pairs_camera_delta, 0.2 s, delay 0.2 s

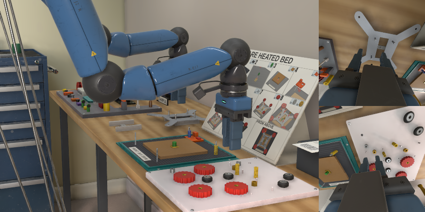R 180 93 1212, 0 98 21, 38 19 -91, 22. L 68 -27 1783, 0 98 20, 36 19 -91, 54. Base. Camera 405, 0 -98 -20

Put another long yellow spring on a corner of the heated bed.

R: position x=+7 y=+9 z=-40 rotation rx=-0.3 ry=+0.0 rz=+0.0 | L: position x=+0 y=+0 z=+0 | base forward=+0 left=+0 turn_left=+0.0
